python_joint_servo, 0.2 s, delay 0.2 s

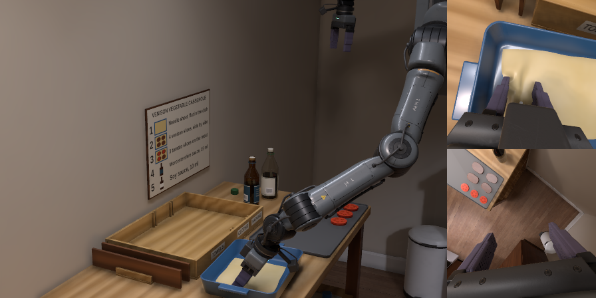R joints 153 44 -136 111 -76 37 -80, 446 -300 564, 6 3 -100, 71 -70 3, 94. L joints 1 40 19 48 -45 -18 21, 415 654 24, 51 2 -86, 5 -100 0, 43. Torso joints 730. Base. Camera -175 1927 790, 43 -86 -27, -89 -45 0
right.servo_j([2.672, 0.772, -2.381, 1.943, -1.320, 0.649, -1.401])
right.gripper.move(0.094)
left.servo_j([0.010, 0.694, 0.333, 0.834, -0.782, -0.312, 0.365])
left.gripper.move(0.043)
torso.move(0.730)
base.move(0.000, 0.000, 0.000)

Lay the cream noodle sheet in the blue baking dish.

right.servo_j([2.672, 0.771, -2.381, 1.942, -1.320, 0.649, -1.401])
left.servo_j([-0.032, 0.692, 0.361, 0.919, -0.806, -0.348, 0.414])
left.gripper.move(0.044)
